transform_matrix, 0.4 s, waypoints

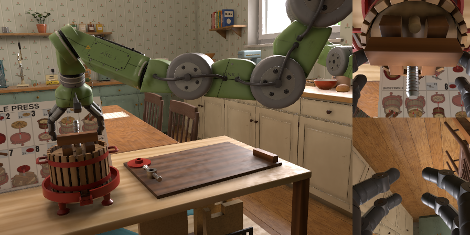R 548 -466 281, 36 -21 -91, 50 86 0, 26, tips 19 -21 146, 18 21 146, -18 21 147, -18 -21 146. L 614 487 216, 38 -11 -92, 30 95 0, 103, tips 19 62 145, 18 -58 146, -18 -68 147, -18 68 146. Base. Camera -209 774 413, 77 -60 -21, -62 -78 -4
right matrix: -0.786 0.502 0.359 0.548 0.458 0.865 -0.205 -0.466 -0.414 0.003 -0.910 0.281; gripper: 0.026; thumb: 0.019 -0.021 0.146; index: 0.018 0.021 0.146; middle: -0.018 0.021 0.147; ring: -0.018 -0.021 0.146
left matrix: -0.876 0.302 0.376 0.614 0.279 0.953 -0.115 0.487 -0.393 0.005 -0.919 0.216; gripper: 0.103; thumb: 0.019 0.062 0.145; index: 0.018 -0.058 0.146; middle: -0.018 -0.068 0.147; ring: -0.018 0.068 0.146
base: 0.000 0.000 0.000

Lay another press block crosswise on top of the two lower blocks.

right matrix: -0.787 0.502 0.359 0.548 0.458 0.865 -0.205 -0.466 -0.414 0.003 -0.910 0.281; thumb: 0.019 -0.021 0.147; index: 0.018 0.022 0.147
left matrix: -0.876 0.302 0.376 0.614 0.279 0.953 -0.114 0.486 -0.393 0.005 -0.920 0.210; gripper: 0.089; thumb: 0.019 0.054 0.146; index: 0.018 -0.047 0.147
